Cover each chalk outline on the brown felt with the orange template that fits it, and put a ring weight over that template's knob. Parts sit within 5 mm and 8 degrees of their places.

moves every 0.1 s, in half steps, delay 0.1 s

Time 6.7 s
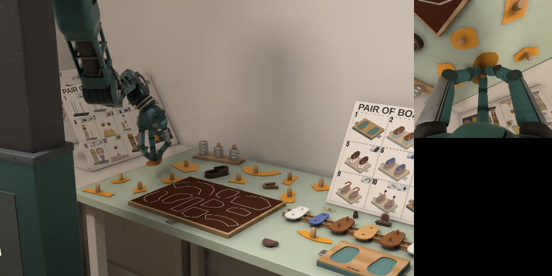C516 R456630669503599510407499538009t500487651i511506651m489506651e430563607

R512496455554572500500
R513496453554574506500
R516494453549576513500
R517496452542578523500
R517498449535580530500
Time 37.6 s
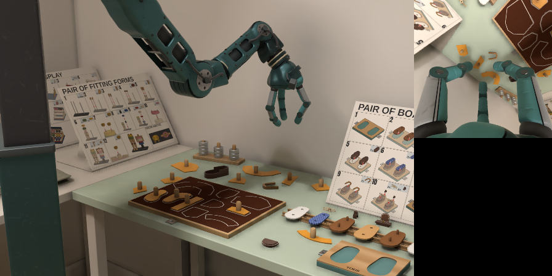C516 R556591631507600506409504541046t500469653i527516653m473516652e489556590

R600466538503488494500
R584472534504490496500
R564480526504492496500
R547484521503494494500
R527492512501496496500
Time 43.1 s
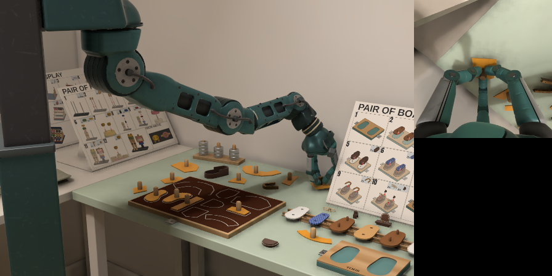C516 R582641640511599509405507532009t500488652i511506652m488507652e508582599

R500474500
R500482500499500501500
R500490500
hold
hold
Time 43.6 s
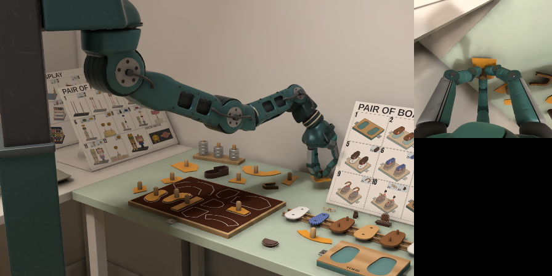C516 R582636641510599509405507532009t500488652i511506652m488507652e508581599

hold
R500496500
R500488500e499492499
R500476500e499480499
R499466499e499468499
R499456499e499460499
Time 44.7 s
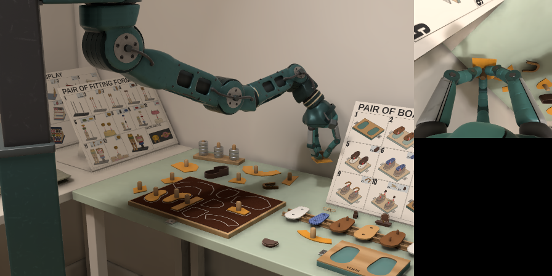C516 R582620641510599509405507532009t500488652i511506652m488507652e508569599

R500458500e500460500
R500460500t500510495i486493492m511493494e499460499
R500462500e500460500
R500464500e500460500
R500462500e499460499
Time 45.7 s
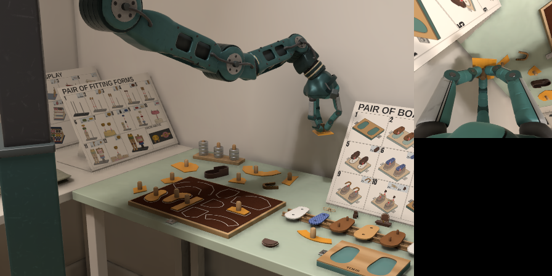C516 R582599641510599509405507532009t500489652i511506652m488507652e508548599

R500462500i486493492e499462499
R500462500i486493492e499462499
R500462500i486494492e499462499
R500462500i486494492e499462499
R500464500i486494492e499462499
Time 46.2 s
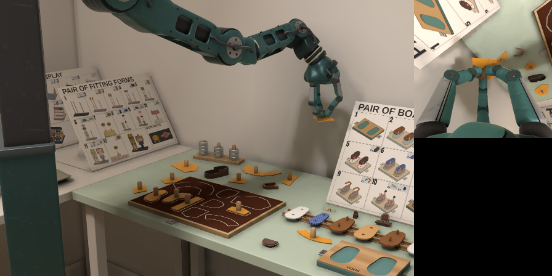C516 R582589641510599509405507532009t500489652i511506652m488507652e508538599

R500468500i486494492e499462499
R500478500i486494492e499466499
R500490500i486494492e497480497
Ri486494492
Ri486494492
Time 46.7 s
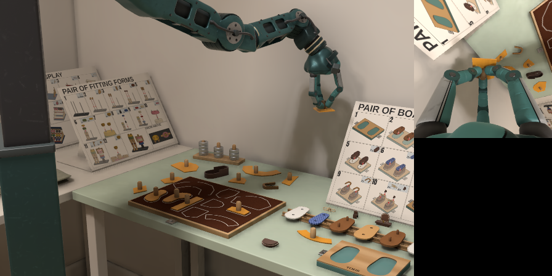C516 R581584641510599509405507532009t500489652i511506652m488507652e508529599

Ri486494492
Ri486494492
Ri486494492
R496500496501508501500i485494492
R489502492503518503500i485494492
R473508485503538506500i485494492
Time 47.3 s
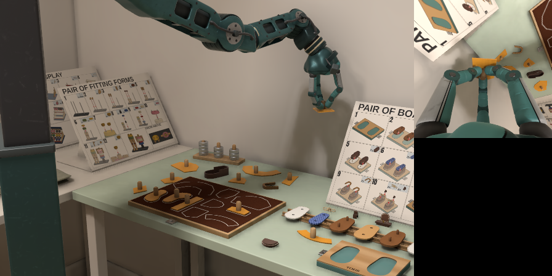C516 R581584640510599509407506535009t500489652i511506652m488507652e508529599

R459512479504556507500i485494492
R454514475514564500500i485494492
R456512477525564488500i485494492
R456514474535562478500i485494492
R457514475545556471500i485494492
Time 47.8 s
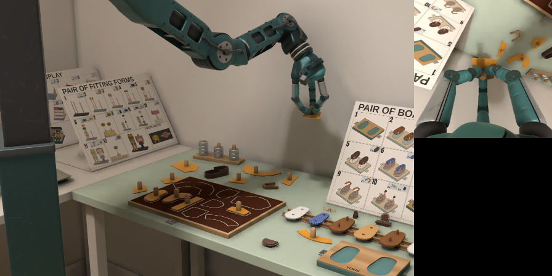C516 R571587635519597517435499576009t500489652i511506652m488507652e502540597

R456516474553552468500i485494492
R452518472562552471500i485494492m511494494
R444520468566556478500t499510495i485495492
R437522464569558495500t499510495i485495492
R430524460571558510500t499510495i485495492
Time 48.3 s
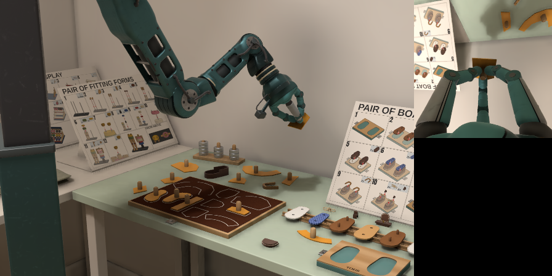C516 R559591628555572543475464590009t500489652i511506652m488507652e480566579

R427528457570558523500t499510495i485495492
R423532456566556533500t499510495i485495492
R419532454563554542500t499510495i485495492
R417532453559552549500t499510495i485495492
R417534453557552553500t499510495i485495492
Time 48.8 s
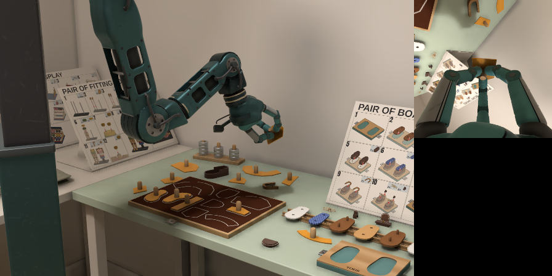C516 R539598617563559551532421553009t500489652i511506652m488507652e462576561

R419536454556552554500t499510495i485495492
R419538454553552557500t499510495i485495492
R420536456549552559500t499510495i485495492
R423536459543554562500t499510495i485495492
R427536460538556565500t499510495i485495492
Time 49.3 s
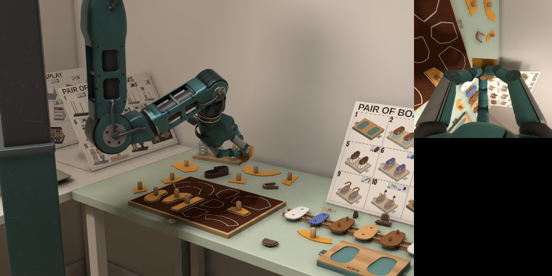C516 R517608605556565551580441489009t500489652i511506652m488507652e444578548

R432538464532558565500t499510495i485495492
R436538466525558566500t499510495i485495492
R442538468515560568500t499510495i485495492
R449536472505560569500t499510495i485495492
R454536475488558569500t499510495i485495492
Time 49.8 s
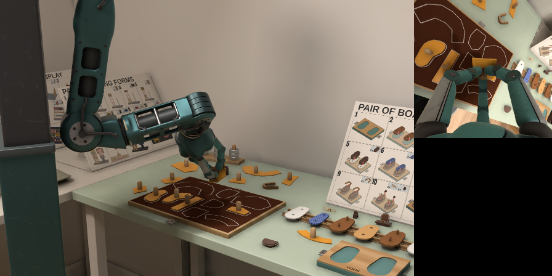C516 R500618595536583542577498436009t500489652i511506652m488507652e429575546

R462536479476550568500t499510495i485495492
R470534485467542563500t499510495i485495492
R477534489463532556500t499510495i485495492
R481538490465524542500t499510495i485495492
R483546492475518529500t499510495i485495492
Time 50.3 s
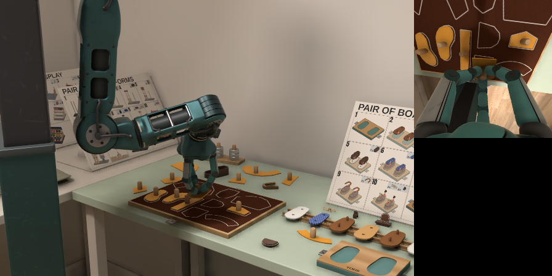C516 R491628590496599511543511410009t500489652i511506652m488507652e437577546

R489550495486510514500t499510495i485495492
R496546499496504504500t499510495i485495492
R500530500t499510495i485495492
R500514500t499510495i485495492
Rt499510495i485495492
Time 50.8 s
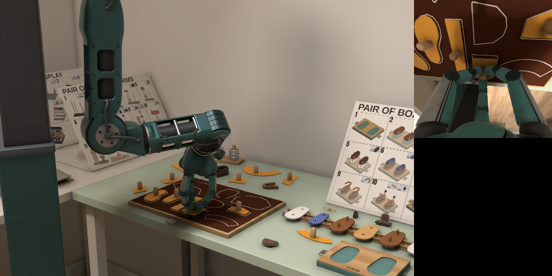C516 R488638589487599502536507407009t500489652i511506652m488507652e441577547

R500502500t499510495i485495492
Rt499510495i485496492
Rt499510495i485496492
Rt499507497i489497495m508495496
R500500500t500502499i497499499m502499499
R500502500t500499500i501500500m499500500
Rt500499500i501501500m499501500
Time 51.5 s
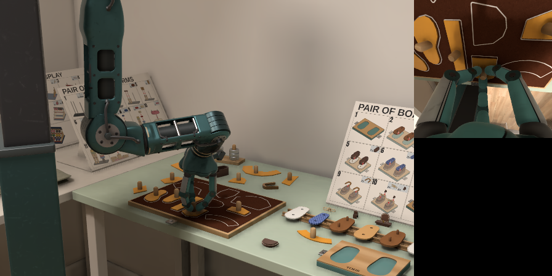C516 R488639589487599502536507407010t500488652i512507653m487507652e441577547

R500498500t500498500i501501500m499501500
R500494500t500498500i502501500m498501500
R500488500t500493500i506503500m495503500
R500480500t500488500i510506500m490506500
R506470497500502500500t500485500i513507500m487507500
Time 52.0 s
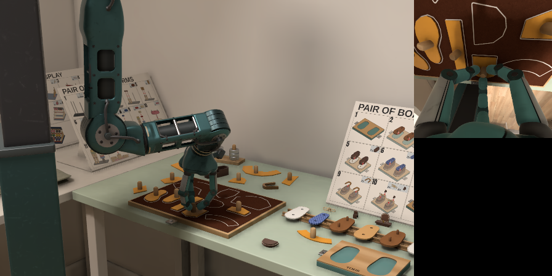C516 R488637589487599502536507407020t500482652i516509653m483510652e441577547

R521464490499506499500m491505500
R544464478499512499500t500494500
R572470466497516497500
R593478456496518496500
R603484452496518496500
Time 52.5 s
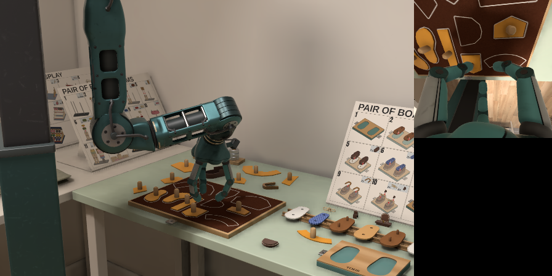C516 R499629584490599502527505404045t500469652i527515653m473516652e445578549

R604490450497518494500
R604496450497514494500
R604498450497510494500
R603500452497508494500
R603504452
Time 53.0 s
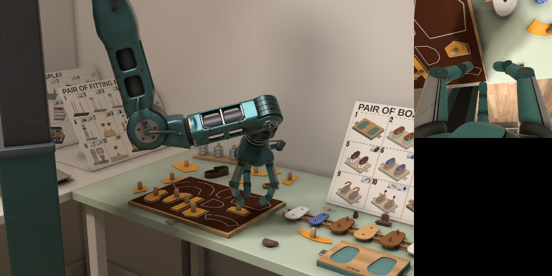C516 R527627571494600501515502401046t500469652i527516653m473516652e465576551

R603510452498502493500
R603512452498498493500
R594516455498494493500
R583520461500494494500
R560528472499494496500
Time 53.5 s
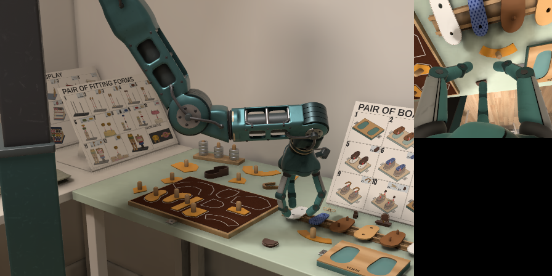C516 R553631559498600501516501401046t500469652i527516653m473516652e489567547

R539530482
R517524491
R504514499
hold
hold
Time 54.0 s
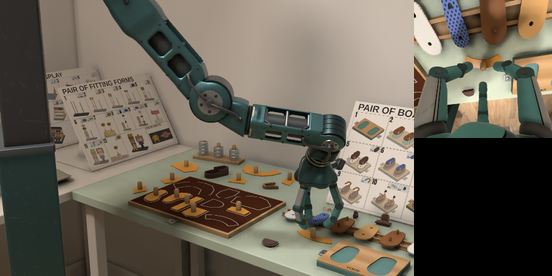C516 R560636555499600500518500402046t500469652i527516653m473516652e501560544

hold
R499514499t500503500i496498500m502499500
R499526499501500499500t500509500i492495500m507496500
R499530499t500512500i489494499m510494500
R500526500t500512500i489494499m510494500
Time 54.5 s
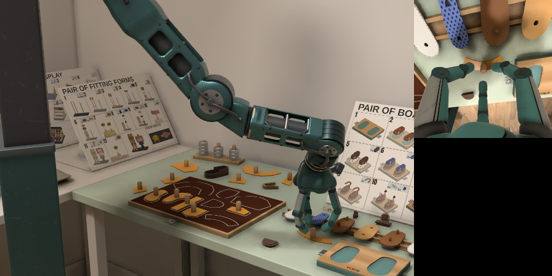C516 R560640555500600500518500402036t500474652i522513653m476514652e501559544

R500516500t500511500i490494500m510494500
R500508500t500505500i496498500m504498500
Rt500504500i496498500m504498500
R500500500t500502499i497498499m503499499
R500498500t500506497i492495496m508496496
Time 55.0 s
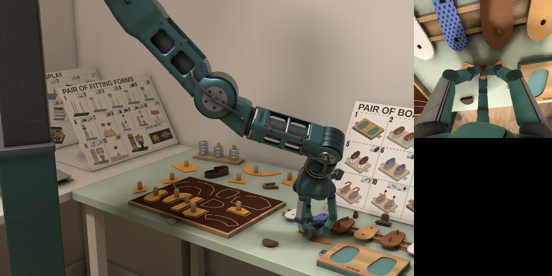C516 R560643555500600500518500402013t500486653i512507653m486508653e503558544

R500496500t500509495i488493493m512493493
R499486501t500510495i487492492m513492492
R500472500m512493493
R497458497500494500500i488493493
R494450492499486496500
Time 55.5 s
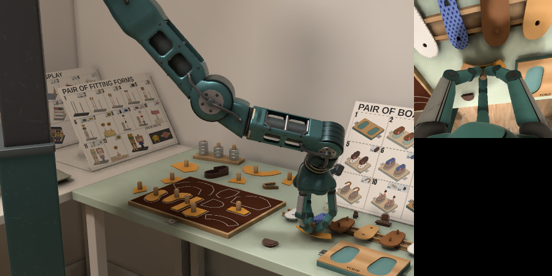C516 R560639555500600500518500402009t500488651i511506652m488507651e501559544

R486456486498476479500
R480468480497466460500
R471480475491456444500
R470482471482448435500
R464482465470438445500
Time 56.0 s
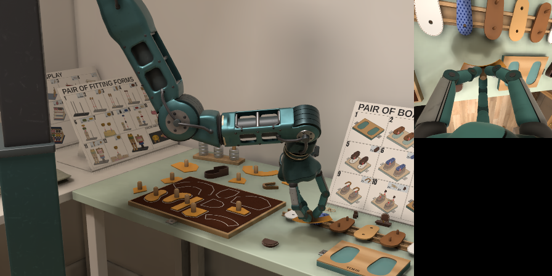C516 R556630550531595500543486411009t500488651i511506652m488507651e484570545

R463480458457432458500
R460482450447432471500
R455484443439432480500
R451484438436434491500
R448484436432438501500
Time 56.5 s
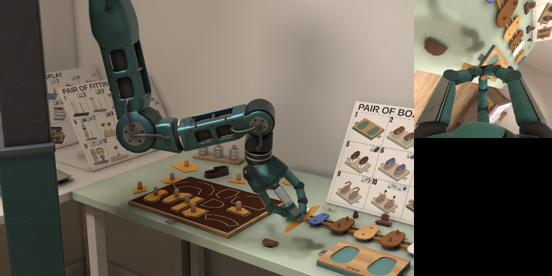C516 R546624538561579493573440465009t500488651i511506652m488507651e461577548

R445486433431440511500
R447490431432440521500
R450492431438438532500
R451494433445438542500
R455496437454436547500
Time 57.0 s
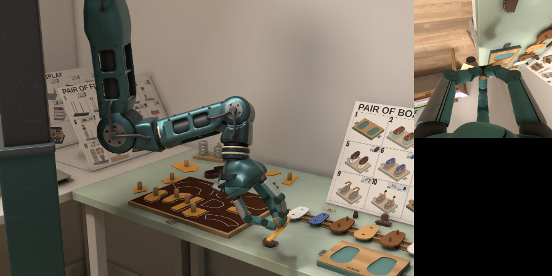C516 R532621520556581482579455542009t500488651i511506652m488507651e450578550

R460500441465434553500
R468504450482434558500
R475504457498438562500
R481506462509446559500
R484508468515454548500
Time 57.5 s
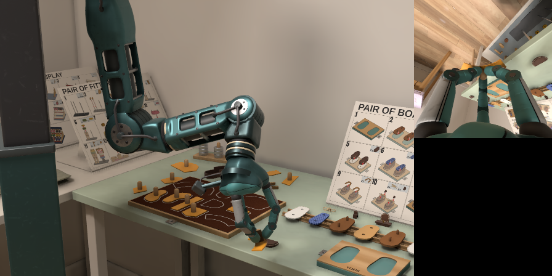C516 R522622506520597490549499587009t500488651i511506652m488507651e456577548

R484514473513462532500
R483518478507468518500
R487514487503480508500
R494510497
hold
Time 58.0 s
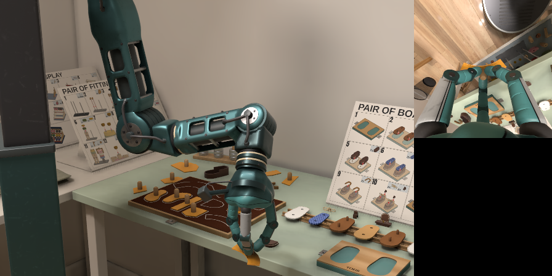C516 R518625501500600500524500597009t500488651i511506652m488507651e462576544

hold
hold
hold
B500500501
B497500506
R500500500 B491500517
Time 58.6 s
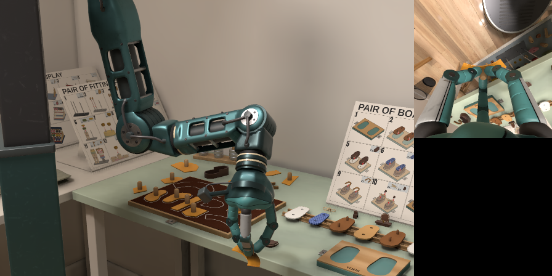C516 R518626501500600500524500597009t500488651i511506652m488507651e462576544

B485500531
B479499544
B474499555
R499498501 B469498564
B465498572
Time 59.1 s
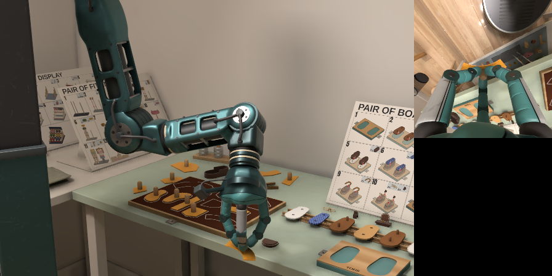C516 R514626508500600500513500599009t500488651i511506652m488507651e454576545

B462497578
B461497581
B460497583
B460497581
R500500500 B461497578
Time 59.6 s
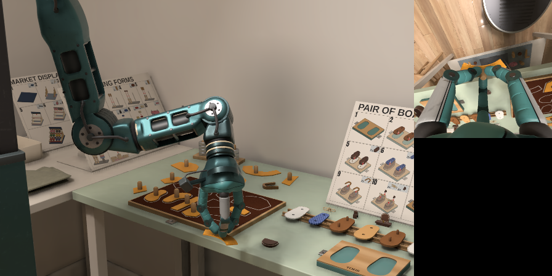C516 R503626524500600500486500599009t500488651i511506652m488507651e436576543

B463497574
B467497567
B471498558
R502502500 B476498547
B482498535
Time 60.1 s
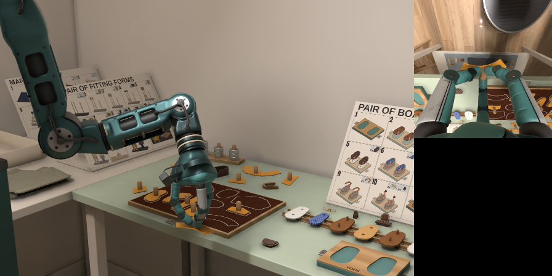C516 R489626535500600500461500592009t500488651i511506652m488507651e419576536

B488499523
R502500500 B495499510
B502499507
B510499516
B519499531
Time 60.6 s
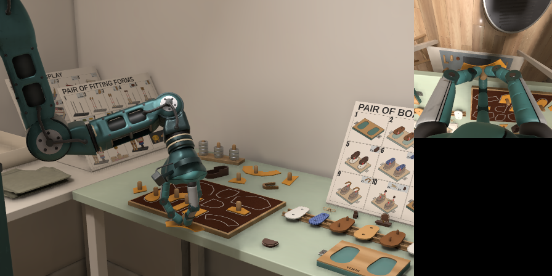C516 R485626538500600500454500589009t500488651i511506652m488507651e415576534

B528500546
R500502506 B535501559
B541502569
B545503576
B549503581
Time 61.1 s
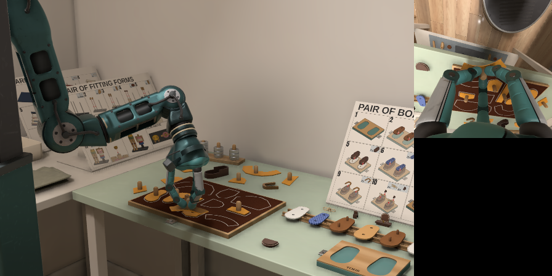C516 R486626566500600500441500581009t500488651i511506652m488507651e417576550

R498498502 B550504583
B551504583
B549504581
B547504575
B541503567
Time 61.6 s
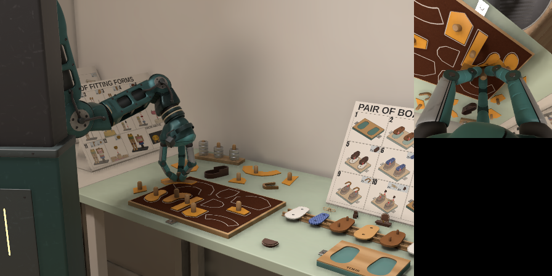C516 R476626615500600500421500561009t500488651i511506652m488507651e415576580

B536503557
B528502545
Rt500508496i487493492m511492493 B520502532
R502500497 B511501516
R503500495502500501500 B504501502
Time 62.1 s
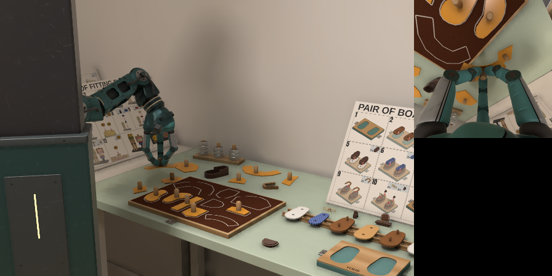C516 R462626645500600499410500544009t500488651i510506652m488507651e408576599

B500501489
B499501478
B500501467
R502500501 B500501457
R502500501m511492493 B500501447
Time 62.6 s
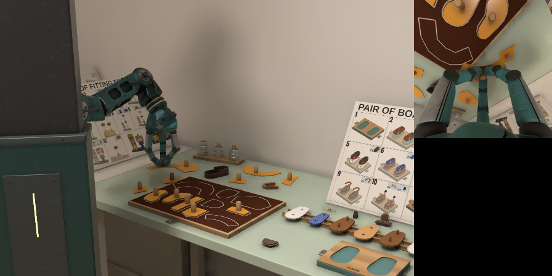C516 R466626642500600500412499548009t500488651i510506651m488507651e410576600

Rm511492493 B500501438
Rm511492493 B501501431
Rm511492494 B500501424
B500501421
R500500500 B500501418
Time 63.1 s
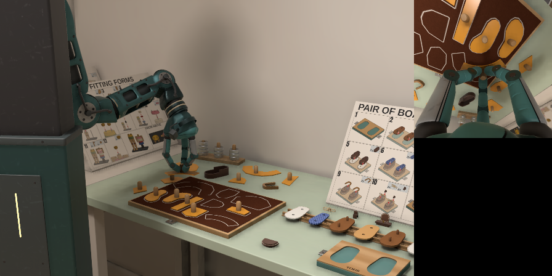C516 R481626626500600500426499567009t500488651i510506651m488507651e417576597

Rm511492493 B501501418
Rm511492493 B500501418
Rm511492493 B500501421
Rm511492493 B500501426
Rm511492493 B501501433
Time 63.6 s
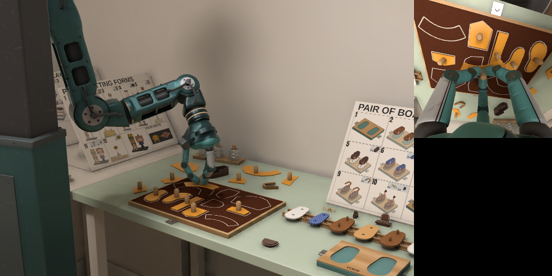C516 R495626600500600500448499586009t500488651i510506651m488507651e425576591

Rm511492493 B501501439
Rm511492493 B501501448
Rm511492493 B500501458
Rm511492493 B500501469
Rm511492493 B501501480
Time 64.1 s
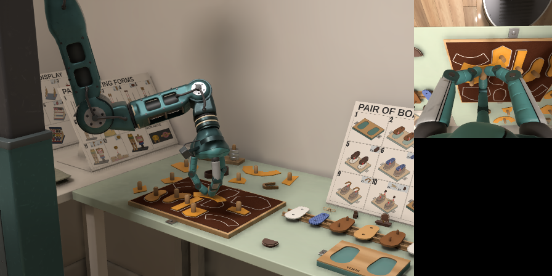C516 R499626580500600501467499594009t500488651i510506651m488507651e429576586

R499500502m511492493
Rm511492493
Rm511492493
Rm511492493
Rm511492493
